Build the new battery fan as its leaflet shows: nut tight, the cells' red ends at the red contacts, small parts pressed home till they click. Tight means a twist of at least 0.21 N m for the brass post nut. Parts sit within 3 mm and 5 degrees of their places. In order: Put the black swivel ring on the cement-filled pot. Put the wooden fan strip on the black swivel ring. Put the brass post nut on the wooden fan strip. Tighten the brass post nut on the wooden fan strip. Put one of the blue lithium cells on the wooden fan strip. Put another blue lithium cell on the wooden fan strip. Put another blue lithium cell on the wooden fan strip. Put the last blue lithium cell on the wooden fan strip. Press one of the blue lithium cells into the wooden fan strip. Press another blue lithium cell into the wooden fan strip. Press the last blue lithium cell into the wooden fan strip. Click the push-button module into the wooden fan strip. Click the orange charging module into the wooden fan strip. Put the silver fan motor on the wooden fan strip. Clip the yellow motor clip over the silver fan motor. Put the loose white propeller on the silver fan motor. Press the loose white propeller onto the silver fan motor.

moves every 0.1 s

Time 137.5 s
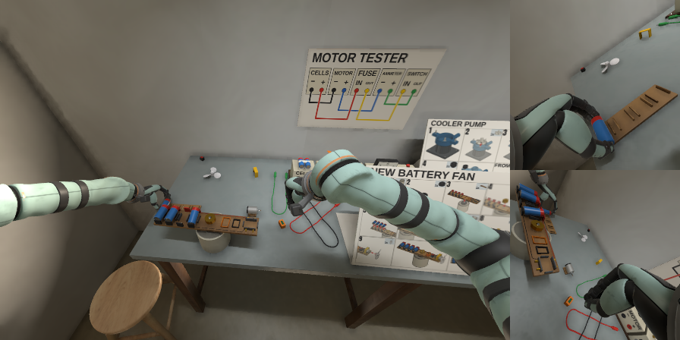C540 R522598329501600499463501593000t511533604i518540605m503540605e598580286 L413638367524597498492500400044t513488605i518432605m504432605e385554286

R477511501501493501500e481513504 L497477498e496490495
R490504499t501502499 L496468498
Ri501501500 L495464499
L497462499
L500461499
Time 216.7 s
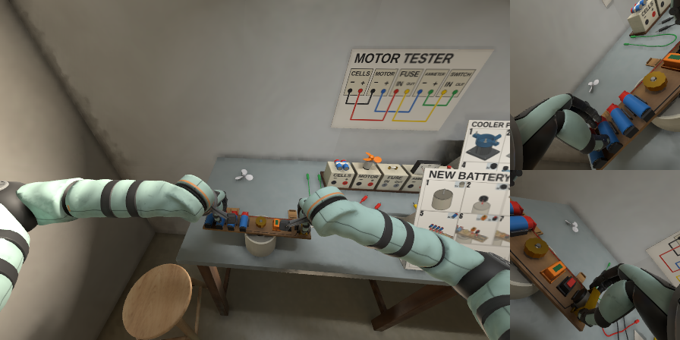C540 R534613327502600500510500600035t512515604i518563605m503563605e599589281 L475611334500600500488500401022t513478604i518443605m504444605e399560299

R500506499
R501506500t502524493m501488497
R501507500 Lt499502500
hold
R501506500
Rt503524493i499486496m501489498
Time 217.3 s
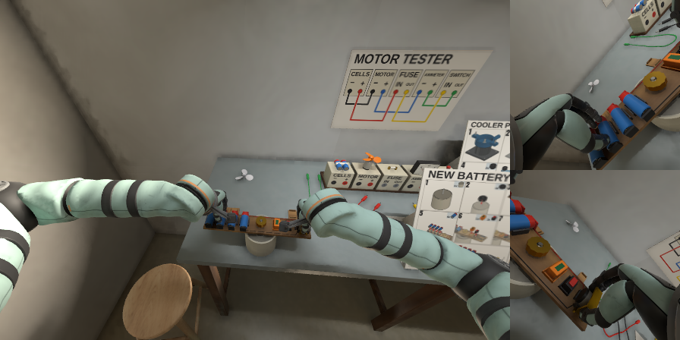C540 R534614328502600500510499600032t511517604i519560605m503564605e599590281 L475611334500600500488500401021t513477604i518443606m504444605e399560299

Lt499502500
R502502500 Li499501499
R501499499 Lt498503500
R501497500
R501495500i498493498m501488497
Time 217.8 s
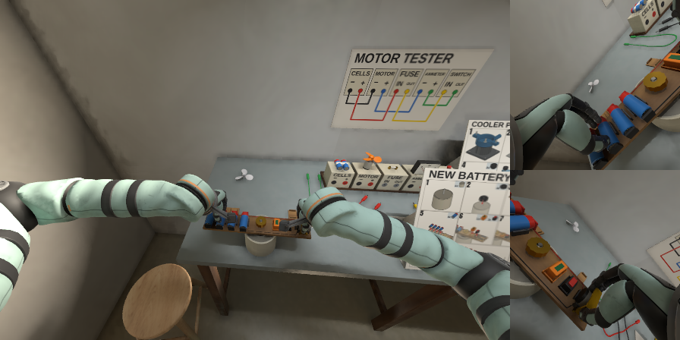C540 R534613327502600500509500600030t511517604i519555604m503564605e599589281 L475611334500600500488500401022t513479604i517444605m504444605e399560299

R501494500 Lt499501501i500499501
R501496499
hold
hold
hold
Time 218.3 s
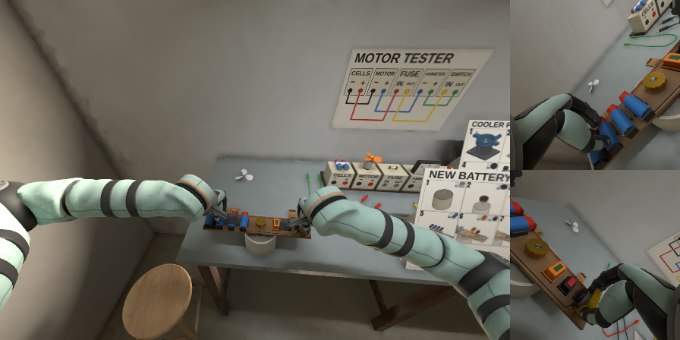C540 R534612327502600500509500600029t511518604i519555604m503566606e599589281 L475611334500600500488500401022t513478605i517443606m504444605e399560298

R501500499 Lt499501500
R501502499
R501505499
R501507500i499494499m501486496 Lt499501500
R501508500500501500500
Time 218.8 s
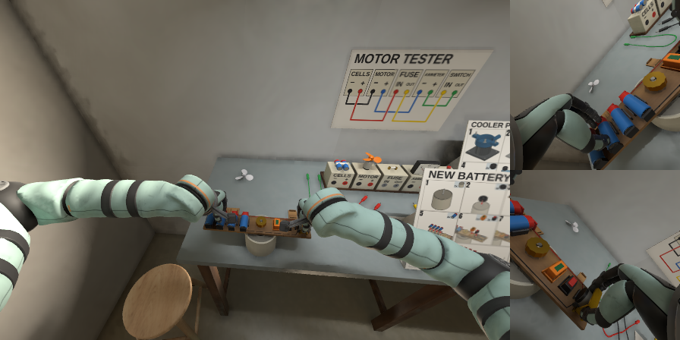C540 R534613327502600500510499600029t511519604i519555604m503566605e599589281 L475611334500600500488500401022t513478605i517443606m504444605e399560299

R501509499 Li501501499
R501509499i498491497m501488497
hold
R501508500 L500501500500500500500t498502500
R501507500
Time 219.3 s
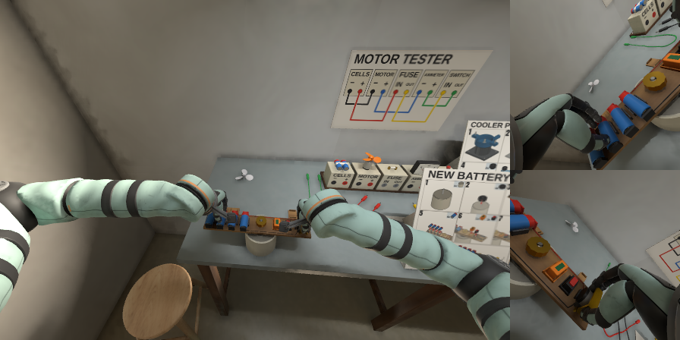C540 R534614328502600501510499600030t510518604i519556604m503566605e599590281 L475611334500600500488500401021t513477604i518444605m504444605e399560299

R501504500
R501500500
R502497499
R502494499
hold
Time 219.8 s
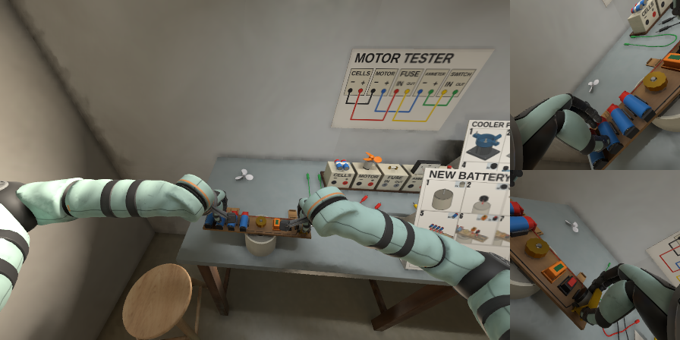C540 R534612327502600500510500600029t511519604i519555604m503566606e599589281 L475611334500600500488500401022t513479604i518444605m504444605e399560298

hold
hold
Li499499501
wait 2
R500499500t502511498i499496499m500493499
R500500500t500499500i500499500m500499500 Lt499500501
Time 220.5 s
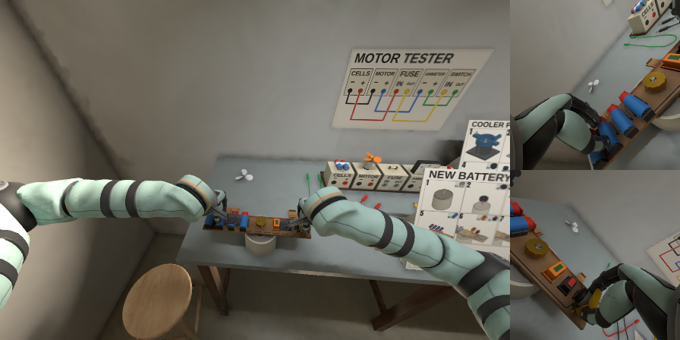C540 R534613327502600500510500600029t510519604i518555604m503566606e599589281 L475611334500600500488500401022t512479604i517443606m504444605e398560298

R500500500i500501500m500501500
R500501500t500499500i500502500m500502500
Rt501499500i500503500m500503500
Rt501498500i500503500m500503500
R500499500t501490500i500514501m500507499
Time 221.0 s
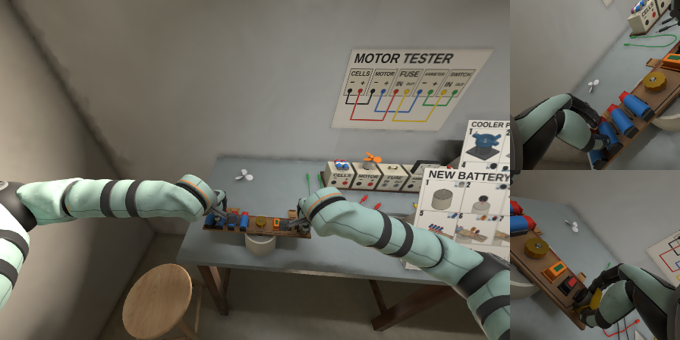C540 R534613327502600500510500599035t510516604i519556604m503569606e599589281 L475611334500600500488500401022t512478605i517443606m504444605e398560299

Rt502490500i499518501m501506499 Lt499501500
Ri499520501m501503500
R500499500t501497500i498512500m501499500
Ri499501500 Lt499501499
Ri500496501m500498500
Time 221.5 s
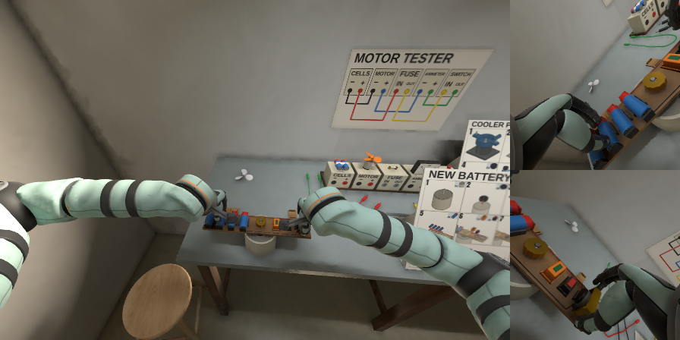C540 R534613327502600500510500599056t512506604i517577605m504573605e599589281 L475611334500600500488500401022t512478605i517443606m504444605e398560298

Lt500500499
hold
Ri500499500
hold
Li501500499
hold
R500498499 Lt500500501
R500492499 Lt501497500i500503500m500501500
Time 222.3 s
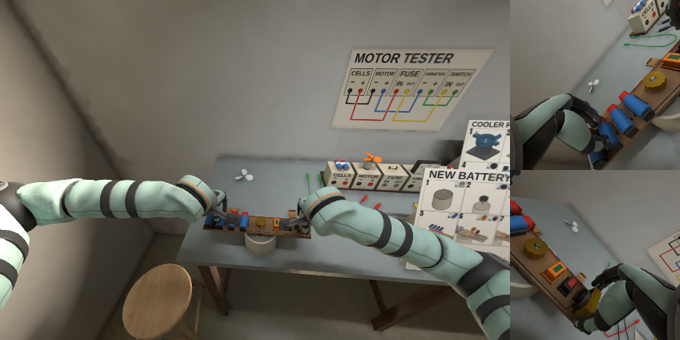C540 R534613327502600500510500599053t512506604i518572606m504572605e599589281 L475611334500600500488500401022t512478604i518443605m504444605e398560298

R500487499 Lt501490498i499507499m500503499
R500485499e498494504 Lt500501500i500500501m499499500
R500485499
R500490499 Lt500505501i500496501
Li500496501
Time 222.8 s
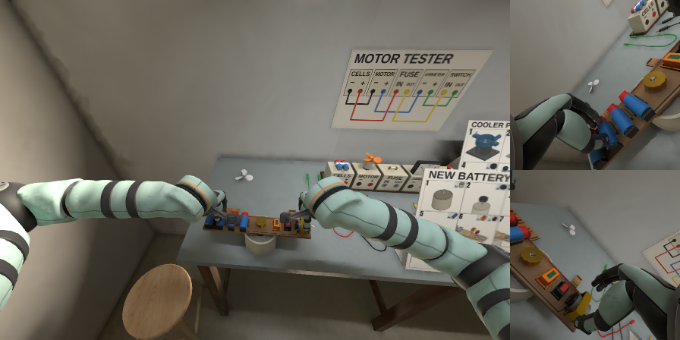C540 R534607327502600500510500599053t512506604i518572606m504572605e599586283 L475612334500600500488500401018t513475604i518447605m503443605e398560298

Lt500505502i500495501
hold
Rt501504501i500498500m500497500 Lt500505501i500495500
R500499499500498500500t501506501i500496500m500495500 Lt500506501i500497500
R500498499500497500500m500495500 Li500499500
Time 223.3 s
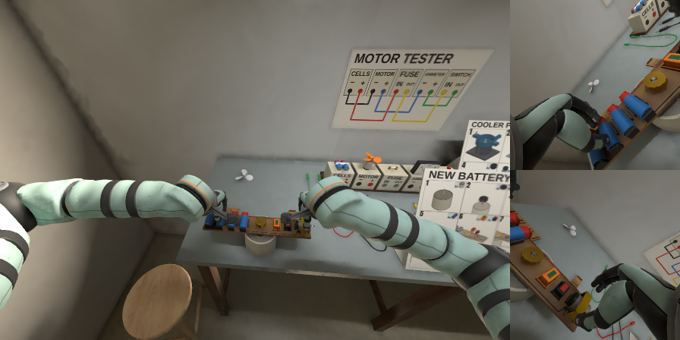C540 R534607327502600500508500600047t513510605i518570606m504569605e599586283 L475611334500600500488500401022t513476604i518441605m503443605e398560298

R500498499500495500500t500504500i500496500m500495500 Lt500506501i500502500
R500499499500493500500t500504500i500496500m500495500
R501499499500491500500i500495500m500495500 Lt500506501
R501499499500491500500t500504500i500495500m500495500
R501499499500491501500t500504500i500494500m500495500 Lt500506501
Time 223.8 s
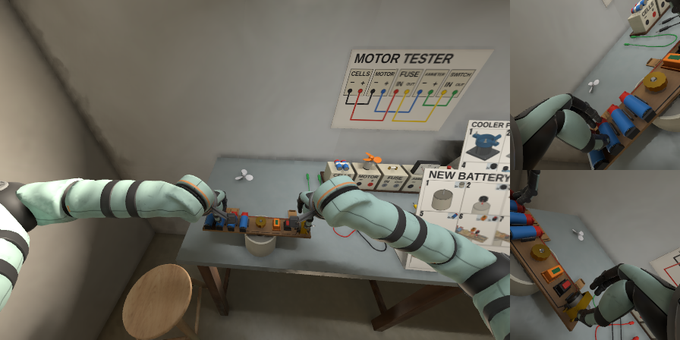C540 R534607327502600500494500600035t513515605i518563606m504562605e601587280 L475611334500600500488500401021t513477605i518443605m503443605e398560298

R501499498500491501500t500504500i500494500m500495500 Lt500506500
R501498499500491500500t500505500i500494500m500495500 Lt500507500
R500498499500491500500t500505500i500494500m500494500
R500499499500491501500t500505500i500493500m500494500
R501499499500491501500t500505500i500493500m500494500
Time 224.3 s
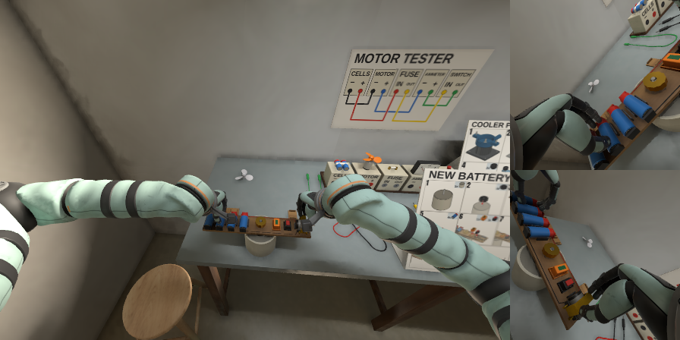C540 R534607327501600500476500597020t513522605i518554606m504554606e604589277 L475611334500600500488500401024t513480604i518443605m503443605e398560298

R501499499500491500500t500505500i500493500m500494500 Lt499504501
R501499498500491500500t500505500i500493500m500494500 Lt499503501
R501498498500491500500t500506500i500493500m500494500
R500498499500491500500t500506499i500493499m500494499 Lt499502501
R500499499500491501500t499506499m500494499
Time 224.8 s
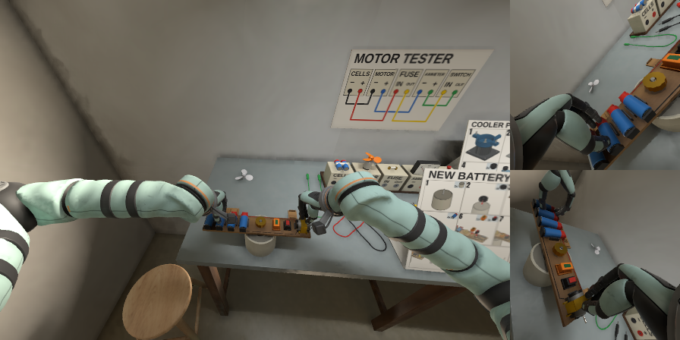C540 R535607327501600500459500591002t513529605i518544606m504545605e606589275 L475611334500600500488500401024t513479605i518443605m503443605e398560298

R500499499500492501500t499506500m500496500e501506495
R500499499500494500500 Lt500502501
R500499499500496500500t500504500i500499500
Rt501504498i500498499m500498499
Rt502515494i499490496m500495497 Lt500502500
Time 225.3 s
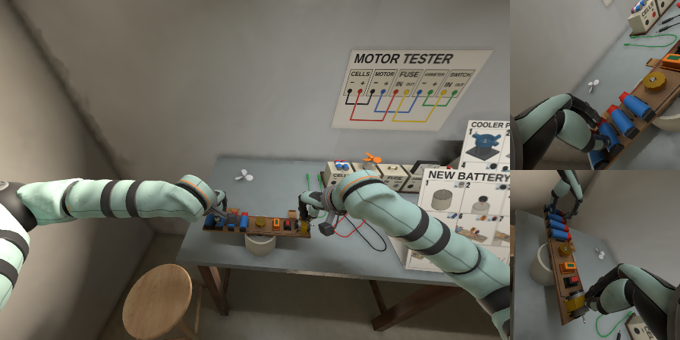C540 R535607327500600500452500588000t513534604i518543605m504541605e606591273 L475611334500600500488500401023t513479605i518443605m503443605e398560298

Rt504526487i498482491m501491495
Rt502519491i498486494m500494496 Lt500501500
Rt502510496i499492497m500498499
Rt500500499i499498500m498501501 Lt500501500
Rt500499500i499499500
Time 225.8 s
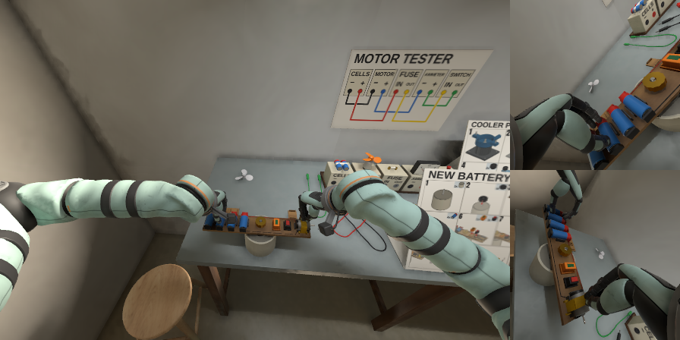C540 R535607327500600500452500588000t512536603i518542606m504541605e606591273 L475611334500600500488500401023t513479605i518443605m503443605e398560298

Lt500501500
R500499500
R499502501500499500500 Lt500501500
R498504501m500500499 Lt500500499
R498505501501499500500 Lt500500499
R499505500 Lt500499500
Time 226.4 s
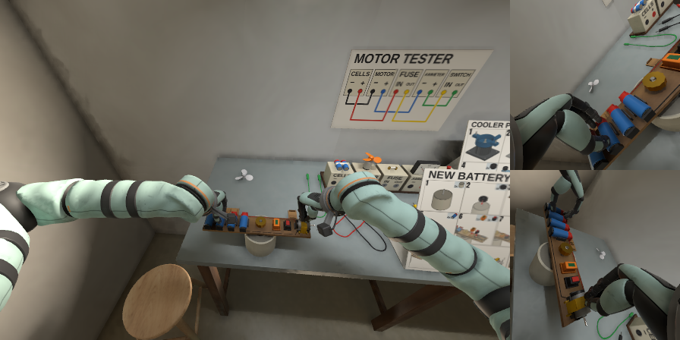C540 R535609328500600500451500587000t512535604i518542605m504541605e606592273 L475611334500600500488500401023t513479604i518443605m503443605e398560298

R500506499m500499500 L500500499
R500508499t502514494i499490496m500495498
R500510500t504526486i497482490m501491495
R500511500t505532481i496479487m501490494
R500511501499500499500t506531482i496482489
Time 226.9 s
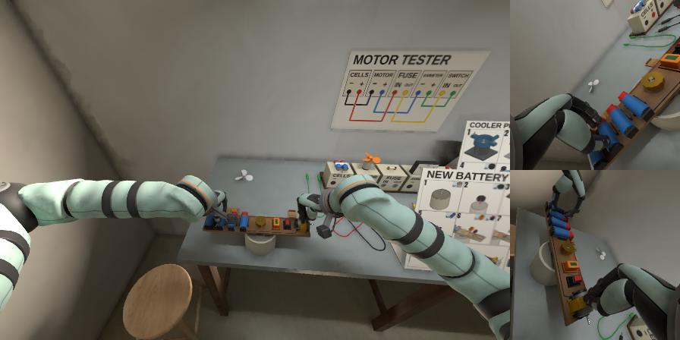C540 R534610329500600501451499587000t511538602i518536603m503539603e606593273 L475612334500600500488500401023t513478604i518443605m503443605e398561300

Rt506527484
hold
Ri498484490
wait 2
R499507502t506526484
R499504502
R499501501
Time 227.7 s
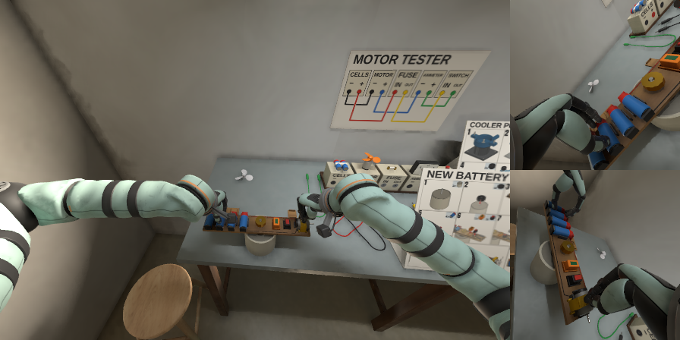C540 R535610329501600501451500587000t511541602i517536603m503539603e606592274 L475611334500600500488500401024t512479605i518443605m503443605e398561300

R499498501 Lt501498500
R499493501 Lt501497500
R499490499 Lt501496500
R499492498
Lt501495500
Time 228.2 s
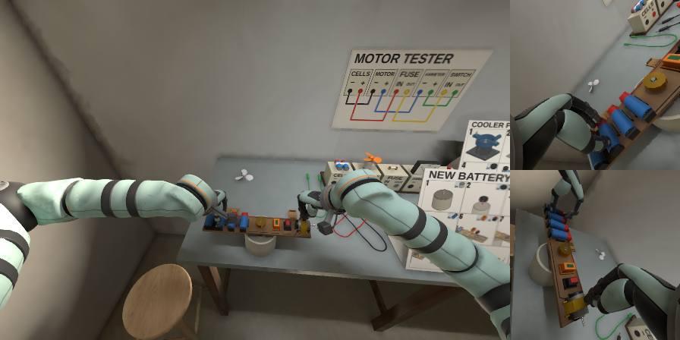C540 R534607328501600500451500587000t511541602i517536603m503540604e606590274 L475611334500600500488500401024t513480605i518443605m503443605e399560299

hold
hold
hold
R500499500500501500500t506525484i498484491m501491495 Lt501496499
R500499500500503500500t503512493i500496498m500501499
R500499499500506500500t501487501i502517503m499515502
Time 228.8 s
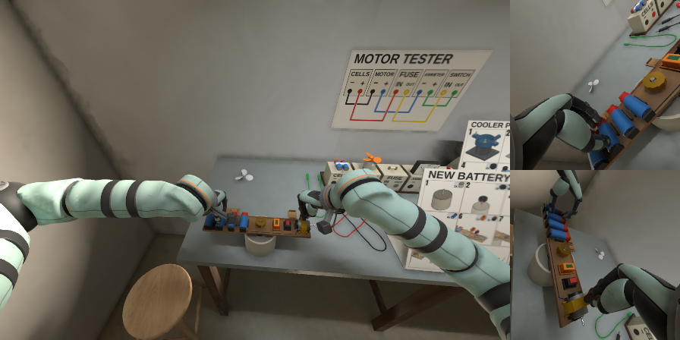C540 R535607328501600500453500588000t511541602i518537604m503541604e606590274 L475611334500600500488500401023t513479605i518443605m503443605e398560299

R500499499500509500500t500469503i503534504m499529503
R499499499500510500500t499467503i501533503m499525503
R499499500500510501500t500473501i500523500m500516500 Lt501496499
R500500500500510500500i499509498m501509498
R500500499500511500500t501494500i499503499m501505499 Lt501496499
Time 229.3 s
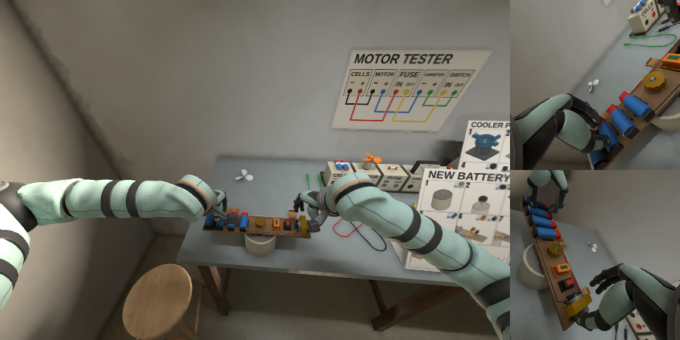C540 R534607328500600500470500595048t511509604i520571606m502568606e605589276 L475611334500600500488500401022t513478605i518443605m503443605e398560299

R500499499500511500500i499501499e494502504
R500499499500510500500i499500500
R499499500500510500500
R499499500500510500500t501500500i499500499
R500499499500510500500
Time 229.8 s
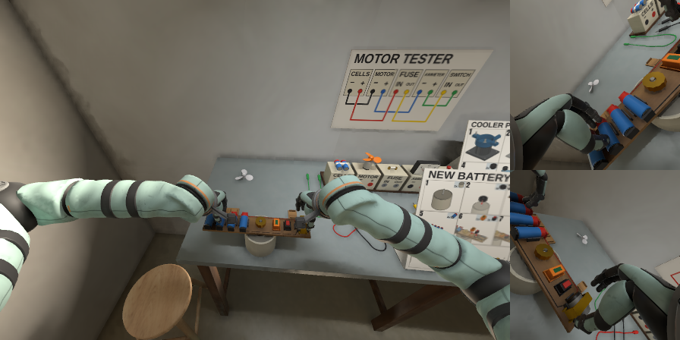C540 R534607328500600500489500599052t512506604i519571606m503572606e602589279 L475611334500600500488500401022t513478604i518443605m503443605e398560299

R500498499500511500500
R500499499500510500500
R500499499500509500500
R500498500500507500500
R500500500500504500500
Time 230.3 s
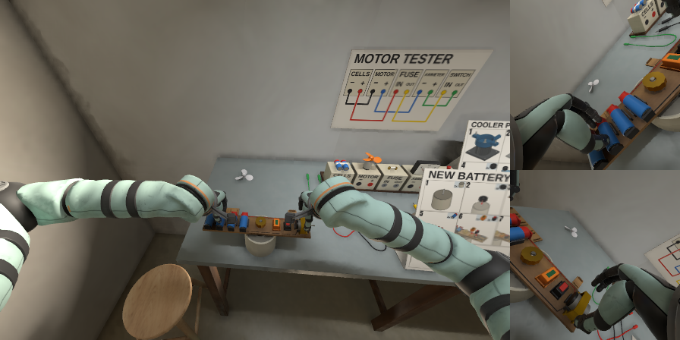C540 R534607328499600500507500600052t513507604i518571605m503572606e600587281 L475611334500600500488500401022t513477604i518443605m503443605e399560299

R500503499500502500500
R500505499
R500507499 Lt500497499
R500508499
R500508499
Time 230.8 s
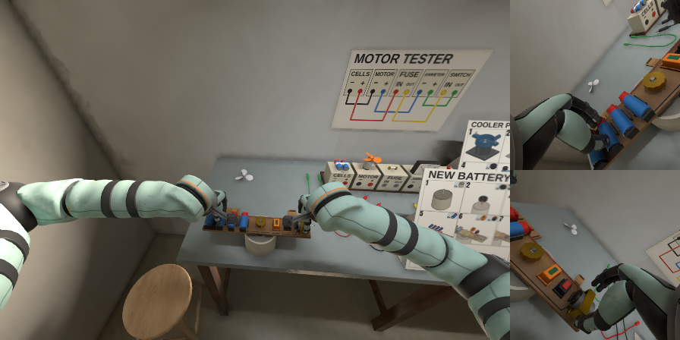C540 R534611328499600500509500600052t513507604i518571605m503572606e600590280 L475611334500600500488500401021t513477604i518444605m503443605e399560299

R500506499 Lt500499500
R500503499
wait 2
Lt500501500i500499500
hold
Lt500502501
hold
Lt500502501
Rt500504500i500496500m500497499 Lt500503501
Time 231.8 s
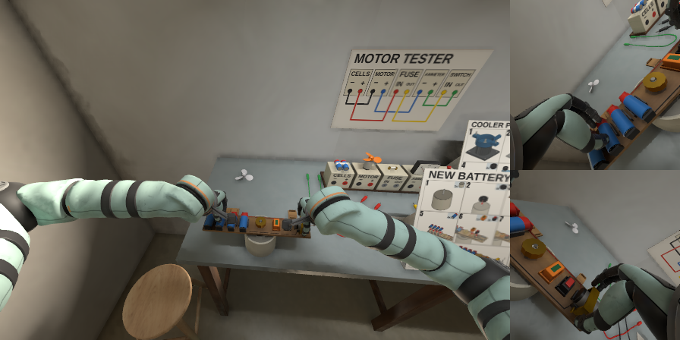C540 R534613328499600500509500600052t513507604i518571605m503572606e599591279 L475611334500600500488500401020t513476604i518443605m503443605e398560298

R499499499t500509500i500494500m500491499
R499499499500501499500t500511500i500494500m500489499
Rt500505500i500495500m500495500 Lt500504500
R500499498t500499500i500495500 Lt500504500
Ri500495500m500501500
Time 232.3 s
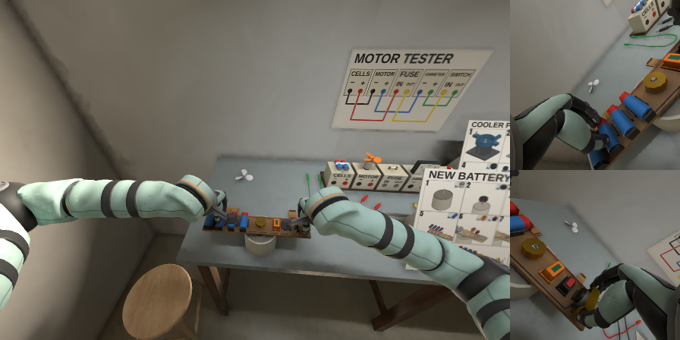C540 R534613328500600500510500600039t513512604i518564605m503565605e599591279 L475611334500600500488500401021t513477604i518443605m503443605e398560298

R500499499t500503500i499499500m500498500 Lt500504501
Rt501508500i499497500m500497500 Lt500504501
Rt501512498i499494499m500495499
Lt500505501
R500498499t501511498i500492499m501494499
R500497499
Rt500510499
R500497498
Lt500505501
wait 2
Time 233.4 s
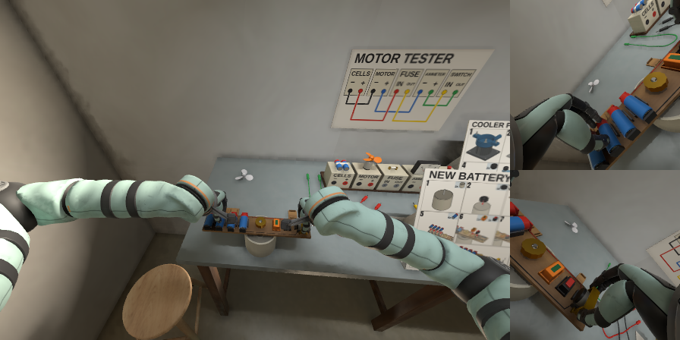C540 R534613327500600500510500600036t513514605i518563605m504563606e599590279 L475611334500600500488500401022t513478604i518443605m503443605e398560298

Lt500505501
R500498499
Lt500506501
hold
Rt500509499i500495499m500496499 L500499498
Rt500503500i500498500m500499500 L500496498
R500499498t500499500i500501500m500501500 L500491498t500505501
Rt500499500m500502500 L500483498t500499500
R500498499t500498500i500502500m500502500 L500478499t500496499
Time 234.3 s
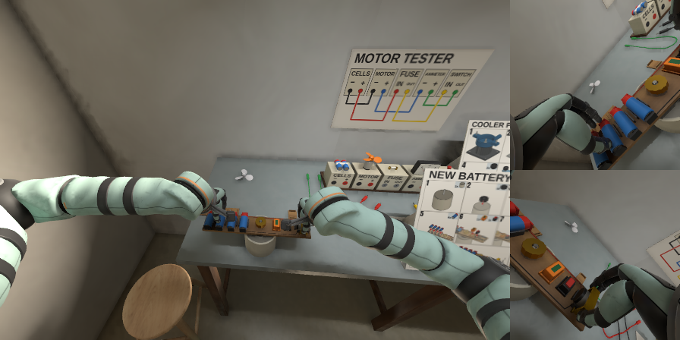C540 R534613327500600500510500600039t513513605i518564605m504565606e599591279 L475608333500600500488500401027t513483605i518443605m503443605e398558298

R500494499t500497500i500502500m500502500 L500479499
R500489499t500495500i500506500m500506500 L500485499t500497499
R503482503500502500500t500495500i500506500m500506500 L500492499
R509477509500506500500 Lt500499500
R520479522499513500500
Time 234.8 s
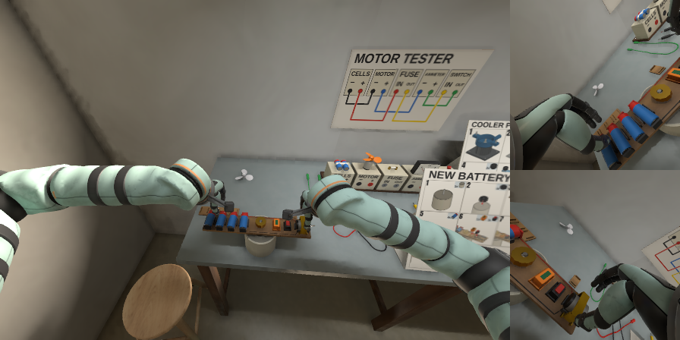C540 R536606330500600500514500599051t513508605i518571605m504571606e600585282 L475602334500600500488500401023t513478604i518443605m503443605e398554298

R530484534498520501500e500485508
R537488542498525501500e497487508 L501498499
R541491547499528501500
R543492548499529500500
R543492547499529500500
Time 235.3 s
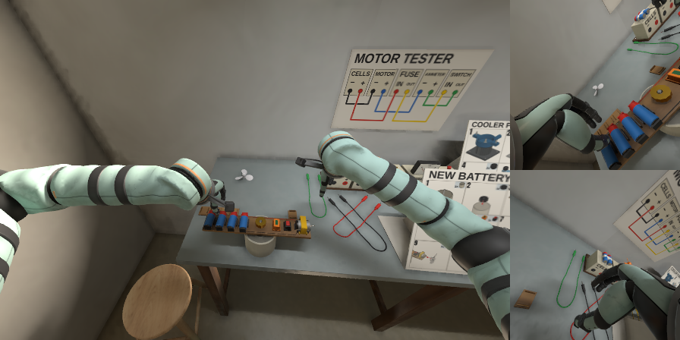C540 R556601353497600496558505582052t512507605i518571605m504572606e598576288 L475602333500600500488500401022t513478604i518443605m503443605e398554298

R541492546500528501500
R538493542501526501500
R528494530501519500500
R517496518501512499500
R509497508501506499500
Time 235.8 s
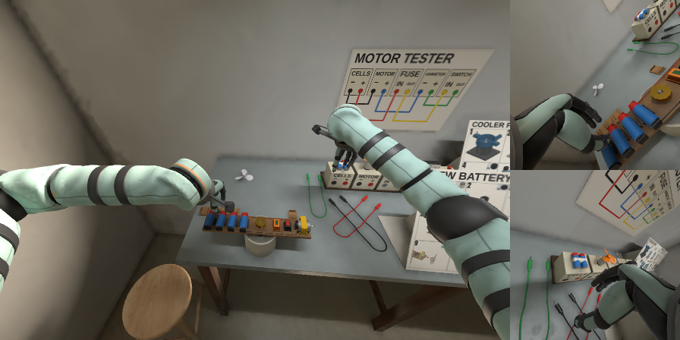C540 R573598373493600495585508552052t513507605i518571605m504572606e587567295 L475602333500600500488500401022t513478604i518443605m503443605e398554298

hold
hold
hold
L500499499 B500500501
B502499508
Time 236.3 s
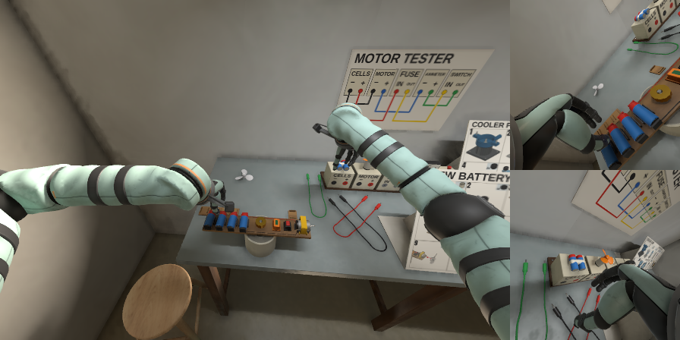C540 R574598374494600496586507550052t513507605i518571605m504572606e587567295 L475602333500600500488500401022t513478604i518443605m503443605e398554298

B505496520
B509493535
B512492547
R501500500 B515490557
B517488566
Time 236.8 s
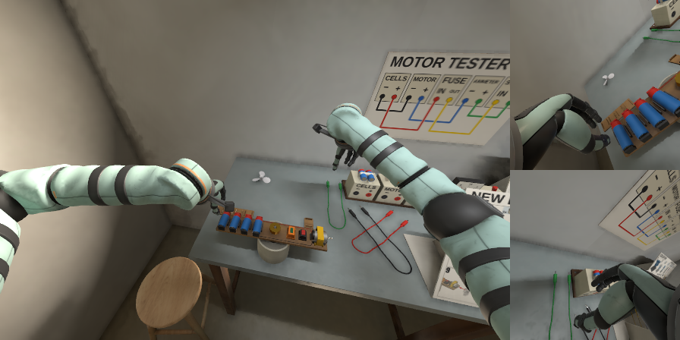C540 R574598374494600496586507550052t513507605i518571605m504572606e586567296 L475602334500600500488500401022t513478604i518443605m503443605e398554299

B518488571
B518488571
B518488569
B517489563
B514491555
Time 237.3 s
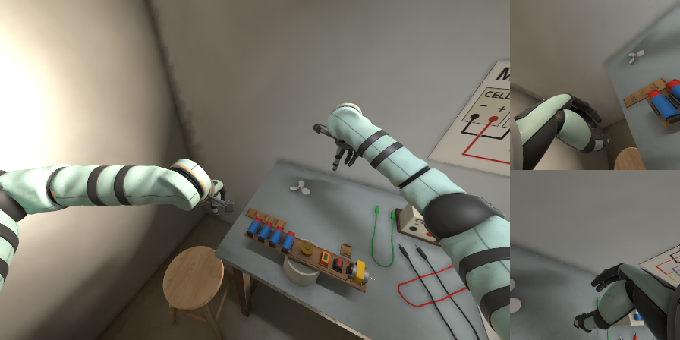C540 R574598373494600496586507550052t513507605i518571605m504572606e587567295 L475602333500600500488500401022t513478604i518443605m503443605e398554298

B511492544
B508494531
B504497517
hold
hold
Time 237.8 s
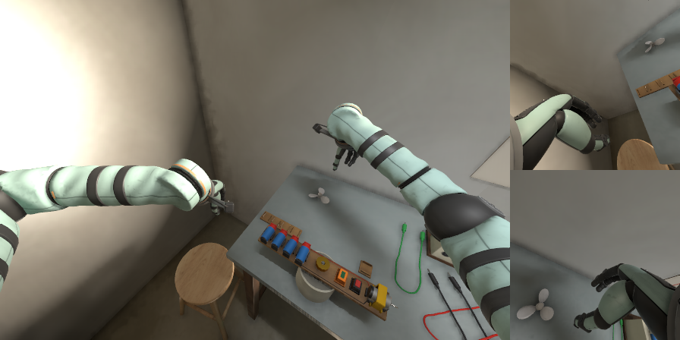C540 R574598373494600496586507550052t513507605i518571605m504572606e587567295 L475602333500600500488500401022t513478604i518443605m503443605e398554298

hold
hold
hold
hold
hold
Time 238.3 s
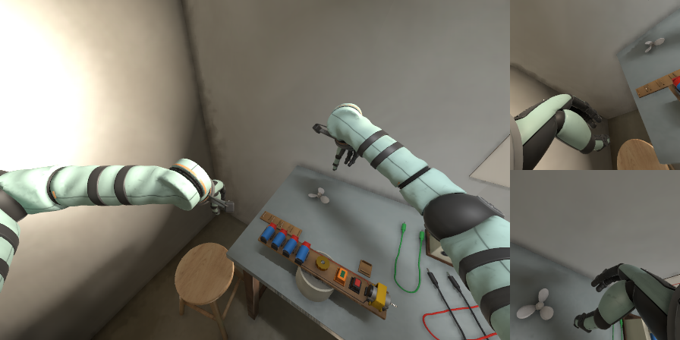C540 R574598373494600496586507550052t513507605i518571605m504572606e587567295 L475602333500600500488500401022t513478604i518443605m503443605e398554298

hold
hold
hold
hold
R499505499t500505500i500495500m500495500
R499512499t500510500
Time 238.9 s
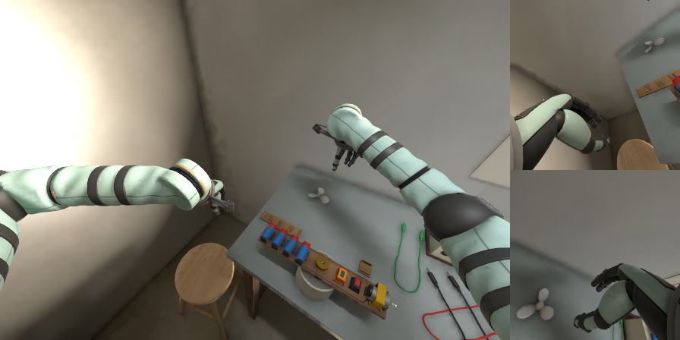C540 R574599374494600496586507550051t513507605i518571605m504571606e587568295 L475602333500600500488500401022t513478604i518443605m503443605e398554298

R498523499i500495500m500495500
R496533500t500504500i500495500m500494500
R496538501t500503500i500495500m500494500
R496540501t500503499i500497500m500497499
R496539501501499500500t500501500i500498500m500498500
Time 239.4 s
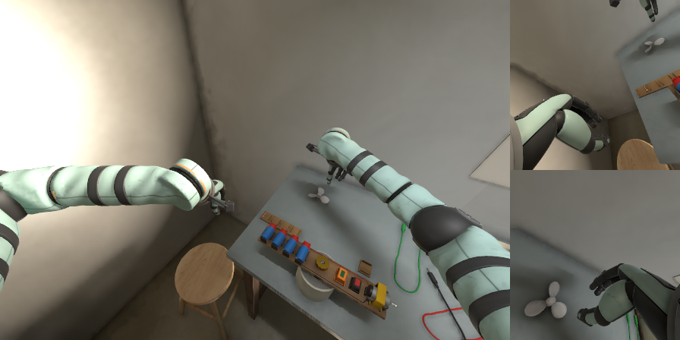C540 R573615375494600496586507550035t513516605i518563605m504563606e583576294 L475602333500600500488500401022t513478604i518443605m503443605e398554298

R497536500t500501500m500499500
R497527499
R498516499
R499506499
hold
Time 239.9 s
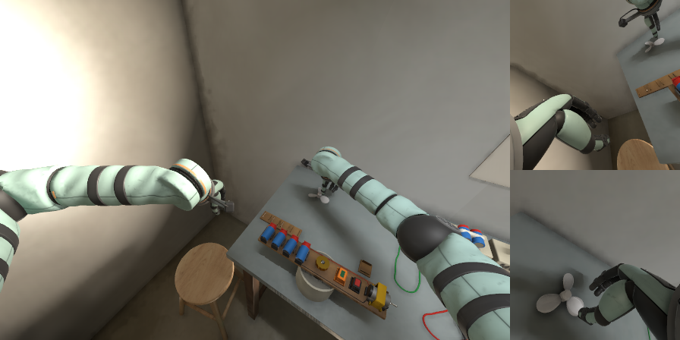C540 R571631375494600496586507551032t513517605i518562605m504561606e580580294 L475602333500600500488500401022t513478604i518443605m503443605e398554298

hold
hold
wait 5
R500502498
R500506498
R500511498
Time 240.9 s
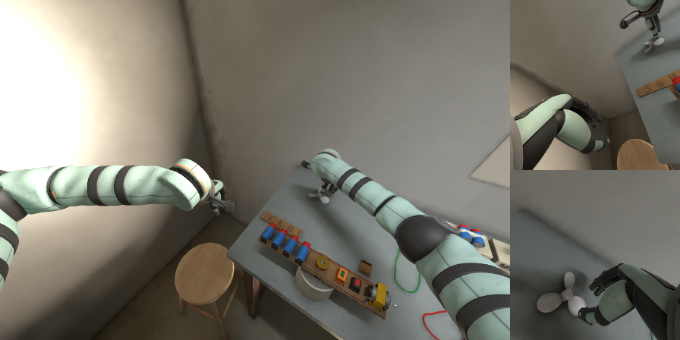C540 R571633375494600497586507551032t513517605i518562605m504561606e580581294 L475602333500600500488500401022t513478604i518443605m503443605e398554298

R499515498
R499515498
R499513498
R499509498
R500505498
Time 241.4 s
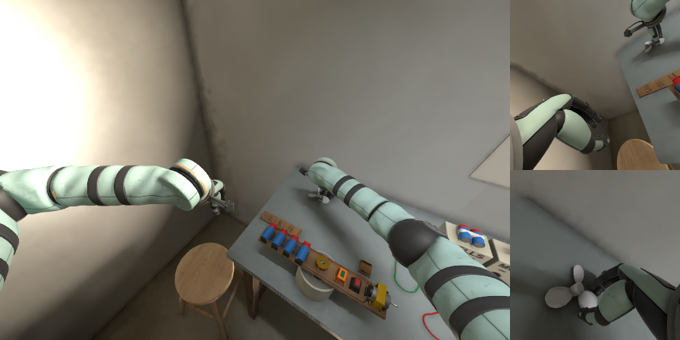C540 R571641375494600496586507551032t513517605i518562605m504561606e577584293 L475602333500600500488500401022t513478604i518443605m503443605e398554298

R500501498
R500499498
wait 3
R500498498t500505500i500495500m500494500
R500499498
Rt500505500i500495500m500494500
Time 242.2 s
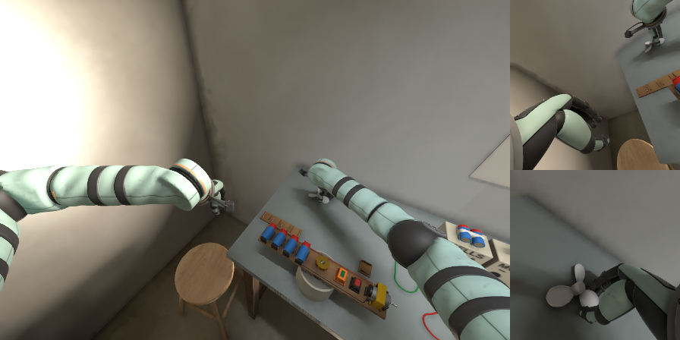C540 R571642375494600497586507551025t513520605i518559605m504557606e576584293 L475602333500600500488500401022t513478604i518443605m503443605e398554298

Rt500505500i500495500m500494500
Rt500505500i500495500m500494500
Ri500495500m500494500
R500498498t500505500i500494500m500494500
Rt500505500i500494500m500494500
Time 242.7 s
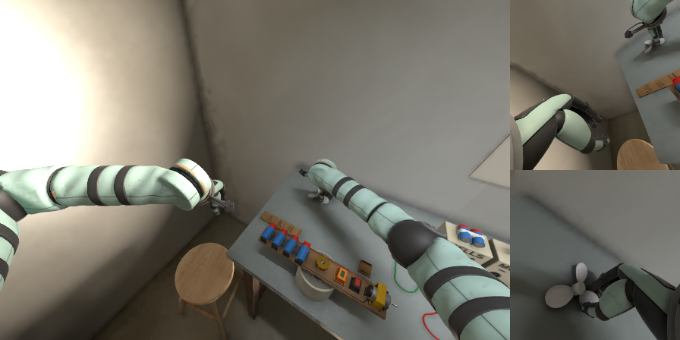C540 R570642375494600497586507551012t513526605i518552606m504549606e576584293 L475602333500600500488500401022t513478604i518443605m503443605e398554298

Rt500505500i500494500m500494500
Rt500500499i500494500m500494499
Ri500494500m500498499
Rt500506498i499497498m500498498
Rt501513497i499495497m500498498
